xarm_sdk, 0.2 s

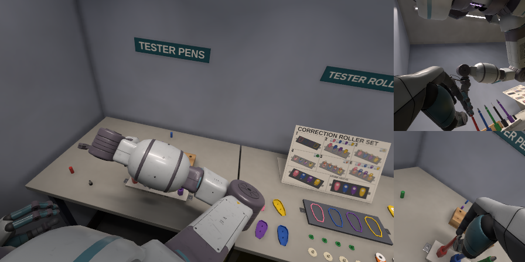R 572 45 988, 7 -1 -100, 100 1 7, 1, tips 20 42 153, 24 73 155, 9 55 82. L 293 177 966, 78 -57 -26, -21 15 -96, 30, tips 22 -33 154, 30 -83 155, 6 -84 154. Base. Camera 74 -304 1598, 79 13 -60, 23 -97 8
right.set_servo_cartesian([572.0, 44.7, 987.8, 175.7, 0.4, 90.3])
right.set_gripper_position(9)
right.move_thumb(20.3, 42.3, 152.9)
right.move_index(24.1, 73.4, 154.8)
right.move_middle(9.0, 54.6, 82.5)
left.set_servo_cartesian([292.5, 177.0, 966.1, -105.2, -0.3, -126.2])
left.set_gripper_position(212)
left.move_thumb(21.6, -33.2, 153.7)
left.move_index(29.6, -82.9, 154.5)
left.move_middle(6.0, -83.5, 154.4)
base.move(0.0, 0.0, 0.0)

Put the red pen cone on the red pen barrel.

right.set_servo_cartesian([571.8, 45.2, 993.3, 175.7, 0.3, 90.3])
right.set_gripper_position(48)
right.move_thumb(21.4, 37.3, 152.9)
right.move_index(23.6, 78.4, 154.8)
right.move_middle(8.9, 54.6, 84.0)
left.set_servo_cartesian([292.6, 177.0, 966.1, -105.2, -0.3, -126.2])
left.set_gripper_position(213)
left.move_thumb(21.8, -33.2, 153.7)
left.move_index(29.6, -83.2, 154.2)
left.move_middle(5.6, -83.5, 154.4)
base.move(0.0, -0.1, 0.0)
